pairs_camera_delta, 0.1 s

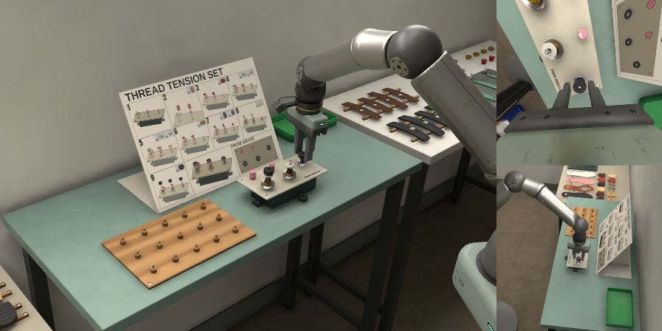R 143 -34 1554, -5 86 50, -52 -45 72, 34. Base. Camera 1685, 4 -86 -50

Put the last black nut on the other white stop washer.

position x=+0 y=-6 z=-5 rotation rx=+0.0 ry=-0.9 rz=-0.5 | base forward=+0 left=+0 turn_left=+0.0
